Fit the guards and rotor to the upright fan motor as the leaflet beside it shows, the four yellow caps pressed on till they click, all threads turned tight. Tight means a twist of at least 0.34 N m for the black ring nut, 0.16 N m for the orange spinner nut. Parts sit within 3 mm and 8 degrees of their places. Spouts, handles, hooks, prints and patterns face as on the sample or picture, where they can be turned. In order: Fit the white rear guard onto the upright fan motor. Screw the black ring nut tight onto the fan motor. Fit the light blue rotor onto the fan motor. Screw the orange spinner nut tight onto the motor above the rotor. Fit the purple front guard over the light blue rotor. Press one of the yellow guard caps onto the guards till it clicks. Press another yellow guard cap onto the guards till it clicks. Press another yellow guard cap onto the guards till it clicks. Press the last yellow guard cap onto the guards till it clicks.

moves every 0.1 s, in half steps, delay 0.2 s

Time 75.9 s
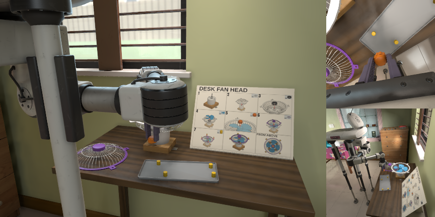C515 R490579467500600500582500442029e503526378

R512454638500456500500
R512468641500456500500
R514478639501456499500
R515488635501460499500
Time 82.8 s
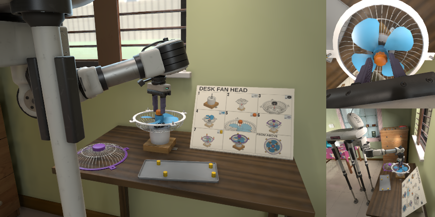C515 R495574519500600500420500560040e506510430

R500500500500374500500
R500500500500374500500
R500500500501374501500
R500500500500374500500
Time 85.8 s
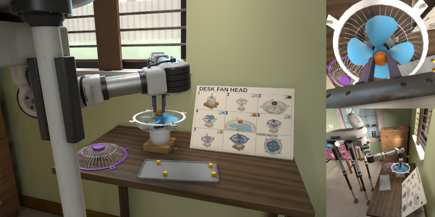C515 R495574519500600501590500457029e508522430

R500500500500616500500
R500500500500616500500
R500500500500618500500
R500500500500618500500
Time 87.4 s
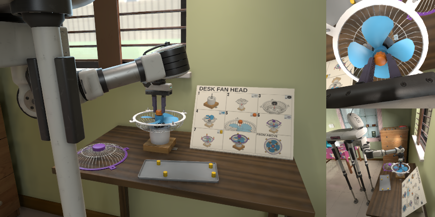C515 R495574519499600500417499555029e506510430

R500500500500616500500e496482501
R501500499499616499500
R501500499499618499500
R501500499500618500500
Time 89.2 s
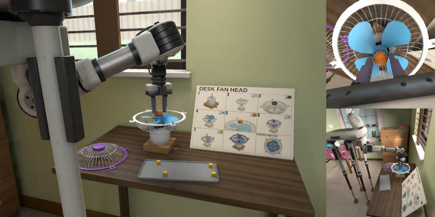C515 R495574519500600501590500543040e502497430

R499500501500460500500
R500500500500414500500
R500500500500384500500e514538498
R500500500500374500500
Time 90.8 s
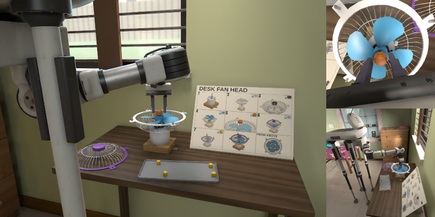C515 R495574519500600500403500476040e507514430

R500502500500374500500
R500500500500374500500
R500498500500374500500
R500500500500374500500
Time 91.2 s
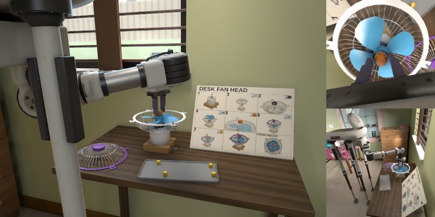C515 R495574519500600500457500410040e508518430

R500500500500374500500
R500500500500374500500
R499500501500374500500
R500500500500374500500
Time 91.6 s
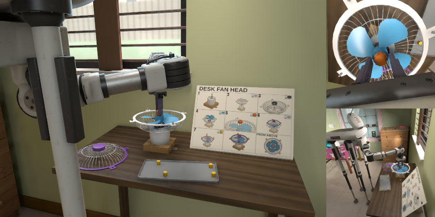C515 R495574519500600500543500410040e508520430

R500500500500374500500
R500500500500378500500
R500500500500414500500
R500500500500460500500
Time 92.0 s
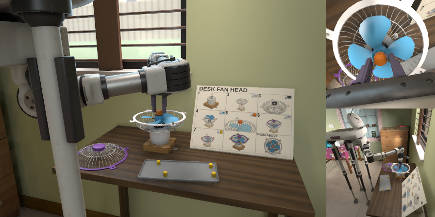C515 R495574519500600501597500475040e508522430

hold
hold
R500500500500502500460
hold
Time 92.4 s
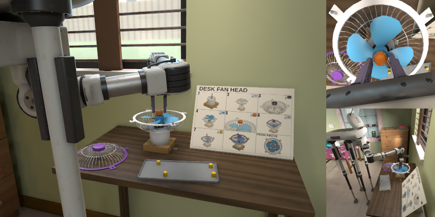C515 R495574519500600501600500493040e508523430

hold
hold
R500500500500502500500
R500500500500536500500e500504503
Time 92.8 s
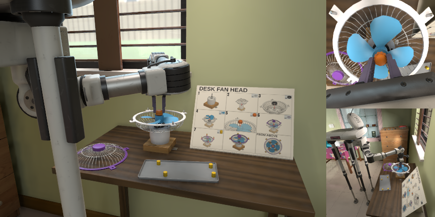C515 R495574519500600501600500492029e508523430

R500500500500580500500
R500500500500610500500
R500500500500616500500
R500500500500616500500
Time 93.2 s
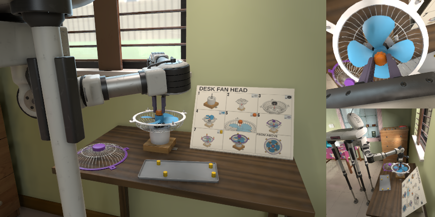C515 R495574519500600501586500449029e508522430

R500500500500616500500
R500500500500618500500
R500500500500618500500
R500500500500618500500
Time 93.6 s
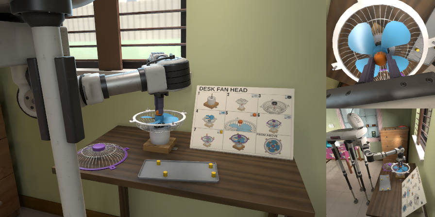C515 R495574519500600500521500402029e508520430

R500500500500616500500
R500500500500616500500
R500500500500616500500
R500500500500618500500
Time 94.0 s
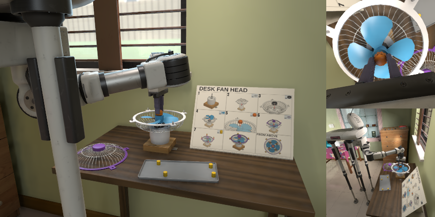C515 R495574519500600500442500418029e507517430

R500500500500618500500e499492499
R500502500500616500500
R500502500500616500500
R500502500500618500500
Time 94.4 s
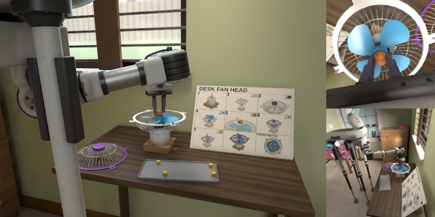C515 R495574519500600500401500487029e507515430

R500502500500616500500
R500500500500592500500
R500500500500562500500
R500500500500544500500
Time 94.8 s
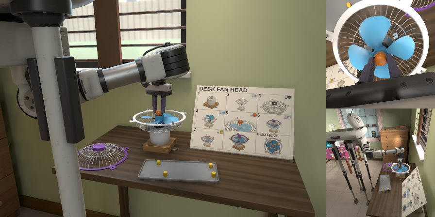C515 R495574519499600500419499559029e506511430

R500500500500540500500
R500500500499538499500
R500500500499540499500
R500500500500562500500
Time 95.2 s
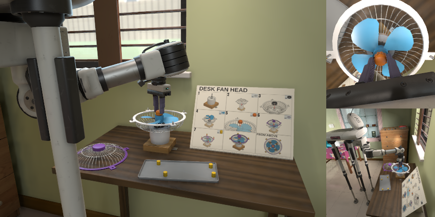C515 R495574519499600500441499580029e506509430

R501500499500592500500
R501500499499610499500
R501502499499616499500
R500502500500618500500e494480503
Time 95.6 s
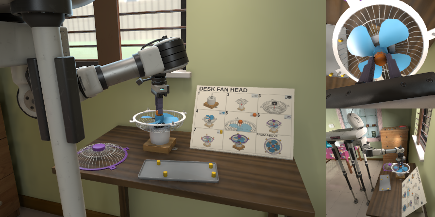C515 R495574519499600500494499600029e505506430

R501502499499618499500
R501502499499616501500
R501502499499614501500
R501500499499580501500
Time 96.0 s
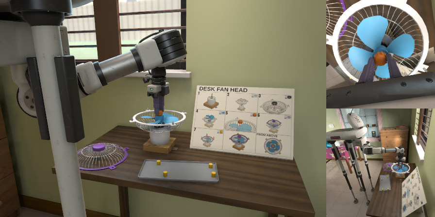C515 R495574519500600501569500572029e503501430

R501500499497536500500
hold
hold
R501500499500500500511
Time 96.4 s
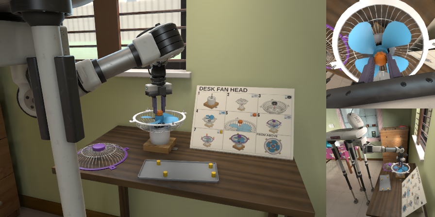C515 R495574519500600501590500543029e502498431

hold
hold
hold
R500500500499496501500
R499500501499460501500
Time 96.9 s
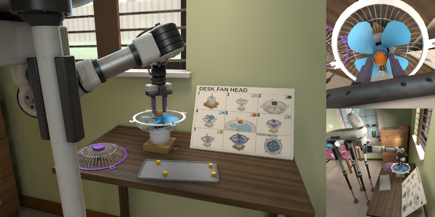C515 R495574519500600501590500543040e502498430

R499500501500412500500
R500500500500382500500
R500500500500376500500
R500500500500374500500
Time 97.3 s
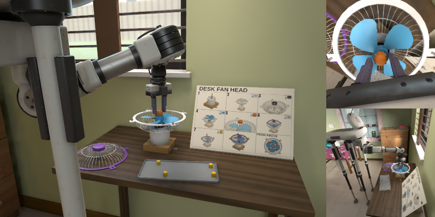C515 R495574519500600500567500574040e503501430

R500502500500374500500
R500502500500374500500e510534496
R500500500500374500500
R500500500500374500500
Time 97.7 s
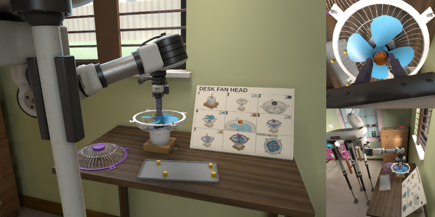C515 R495575519500600500485500599040e505507430

R500500500500374500500
R500500500501374501500
R500500500500374500500
R500500500500374500500
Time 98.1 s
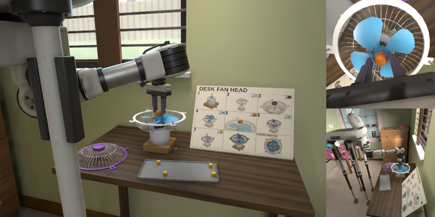C515 R495574519500600500414500551040e507512430

R499500501500374500500
R500500500500374500500
R500500500500374500500
R500500500500374500500
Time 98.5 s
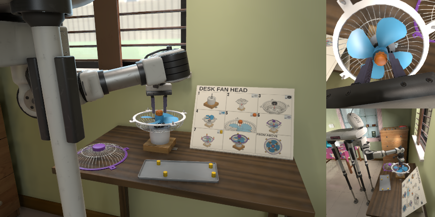C515 R495574519500600500406500465040e507516430

R500500500500374500500
R500500500500374500500
R500500500500374500500
R500500500500374500500
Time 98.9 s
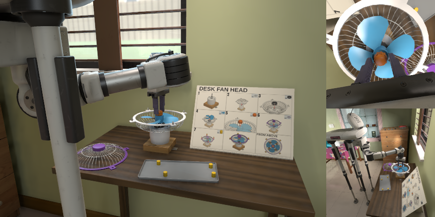C515 R495574519500600500468500405040e508519430

R500500500500374500500
R500500500500374500500
R500500500500374500500
R500500500500374500500
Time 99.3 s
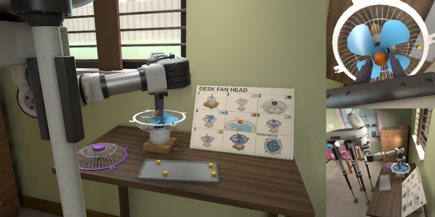C515 R495574519500600501553501415040e508521430

R500500500499378499500
R500500500499414499500
R499500501500460500500e500510506
hold
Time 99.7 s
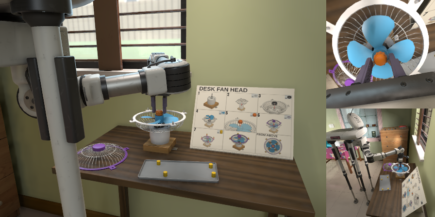C515 R495574519500600500599500485040e508523430

hold
R500500500500502500460
hold
R501500499500500500500
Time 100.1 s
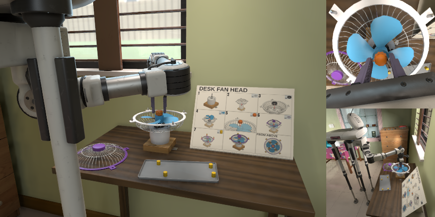C515 R495574519500600501600500493040e508524430

hold
R500500500
hold
R500500500500502500500
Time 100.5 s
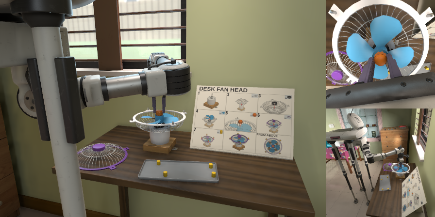C515 R495574519500600501600500493029e508524430

R500500500500536500500
R500500500500578500500
R500500500500604500500
R500500500500610500500
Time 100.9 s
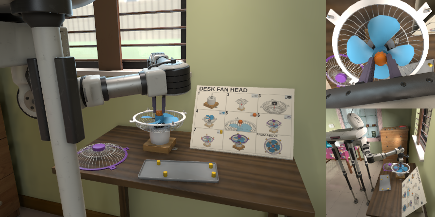C515 R495574519500600501595500468029e508523430

R500500500500610500500
R500500500500610500500
R500500500500610500500
R500500500500612500500
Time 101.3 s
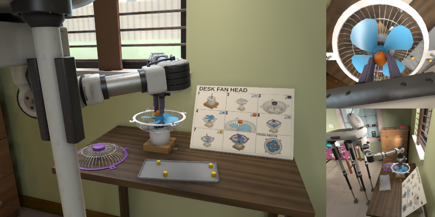C515 R495574519500600500546500411029e508521430

R500500500500612500500
R500500500500612500500
R500500500500610500500e500496500
R500500500500610500500
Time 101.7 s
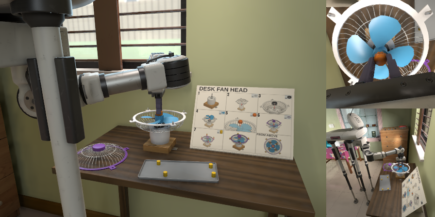C515 R495575519500600500469500405029e508518430

R500500500500602500500
R500500500500590500500
R500500500500582500500
R500500500500580500500
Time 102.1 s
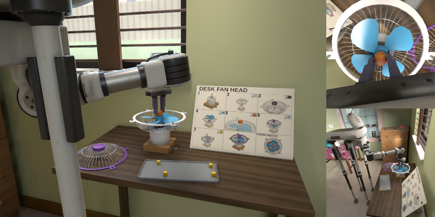C515 R495575519500600500415500448029e507517430

R500500500501582499500
R500500500501582499500
R500500500500580500500
R500500500500580500500
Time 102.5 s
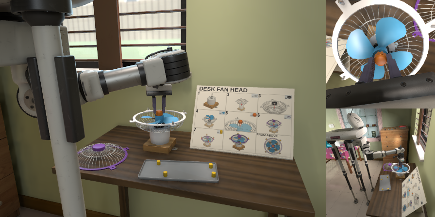C515 R495575519499600500400499503029e507515430

R500500500499580499500
R500500500499580499500
R500500500500580500500
R500500500499580499500
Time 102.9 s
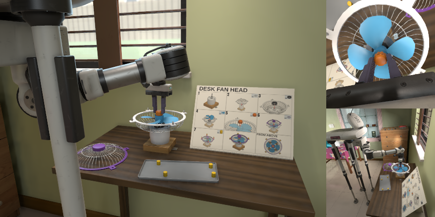C515 R495575519499600500417499556029e507512430

R500500500499580499500
R500500500499580499500
R500500500499582499500
R500500500499582499500
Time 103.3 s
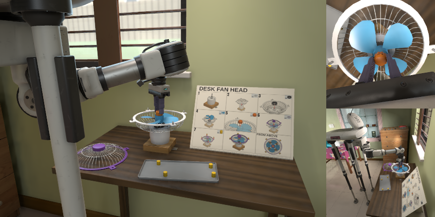C515 R495575519499600500460499592029e506509430

R500500500499580499500
R500500500499580499500
R500500500500580500500
R500500500500580500500e496488501
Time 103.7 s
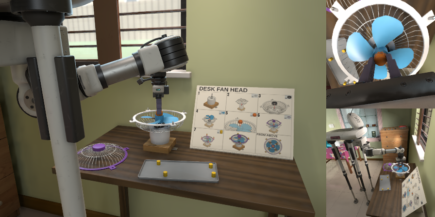C515 R495575519500600501516499599029e505505430

R500500500499580501500
R500500500499580501500
R501500499500582500500
R501500499500580500500
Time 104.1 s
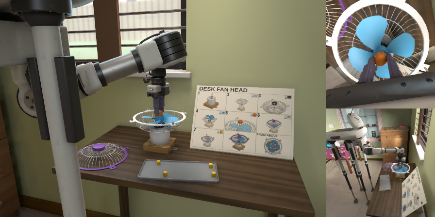C515 R495575519500600501566500575029e504502430

R501500499499556501500
R500500500500478500500
hold
hold
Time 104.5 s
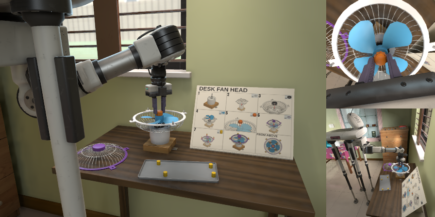C515 R495575519500600501584500555029e503500430

hold
hold
R500500500500512500500
R500500500500524500500
R500500500500532500500
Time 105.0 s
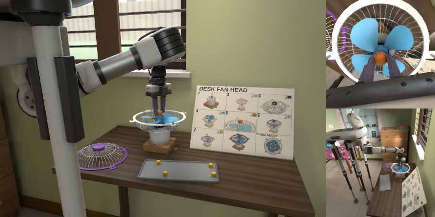C515 R495575519500600501578500562029e503500430

R500500500500530500500
R500500500500520500500
hold
hold
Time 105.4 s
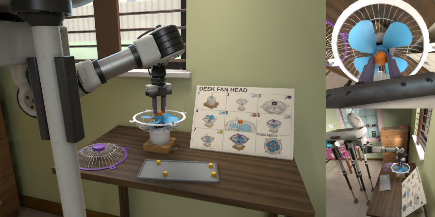C515 R495575519500600501588500547029e502499430

R500500500500506500540
R500500500500506500540
R500500500500506500540
R500500500500506500540
R500500500500504500530
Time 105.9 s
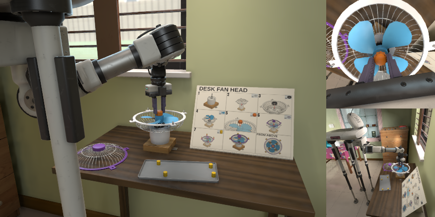C515 R495575519500600501589500546040e502499430

hold
hold
hold
R500496500
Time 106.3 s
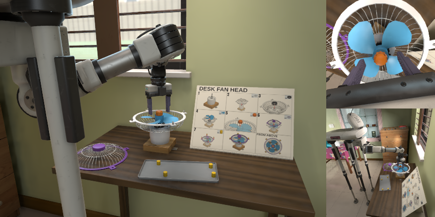C515 R495575519500600501590500544078e502499431

R500480500
R496462498500494500500
R471446492500474500500e502496485
R441446480500452500500e508510479
R409476469500432500500e509514481
